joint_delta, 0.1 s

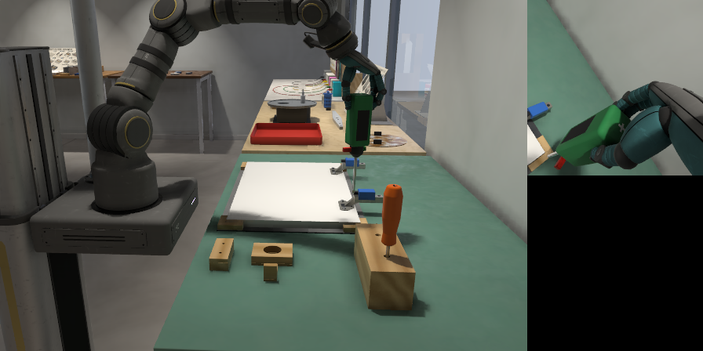R joints -60 33 -81 87 -123 -60 137, 556 57 291, -1 0 -100, 96 26 -1, 36, tips 12 13 105, 20 61 106, 5 62 105. Torso joints 572. Base. Camera 416 -900 435, -6 95 -30, 100 6 -1

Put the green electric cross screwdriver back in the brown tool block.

R603511512479516484486485t502530491i498485496m500486495
